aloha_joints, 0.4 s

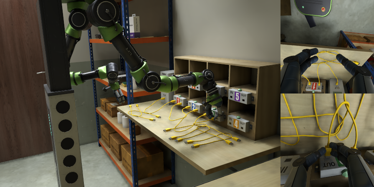R joints 1 26 66 -29 -80 -95, 665 -257 926, 13 18 -97, -17 97 16, 8, tips 0 -11 143, 12 13 146, -12 14 146. L joints -27 -35 135 -43 -104 -66, 283 218 978, 27 0 -96, 0 100 0, 46, tips 0 32 145, 12 -32 146, -12 -31 146. Torso joints 755. Base. Camera -244 -1295 1402, 40 89 -23, 91 -42 -5
[-0.480, -0.608, 2.362, -0.758, -1.820, -1.157, 0.37, 0.000, 0.032, 0.145, 0.012, -0.032, 0.146, -0.012, -0.031, 0.146, 0.014, 0.459, 1.155, -0.512, -1.395, -1.651, 0.06, 0.000, -0.011, 0.143, 0.012, 0.013, 0.146, -0.012, 0.014, 0.146, 0.755, 0.000, 0.000, 0.000]

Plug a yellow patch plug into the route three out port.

[-0.480, -0.608, 2.363, -0.758, -1.820, -1.157, 0.37, 0.000, 0.033, 0.145, 0.012, -0.032, 0.146, -0.012, -0.031, 0.146, 0.013, 0.471, 1.138, -0.514, -1.388, -1.644, 0.00, 0.000, 0.015, 0.128, 0.012, -0.010, 0.135, -0.012, -0.010, 0.135, 0.755, 0.000, 0.000, 0.000]
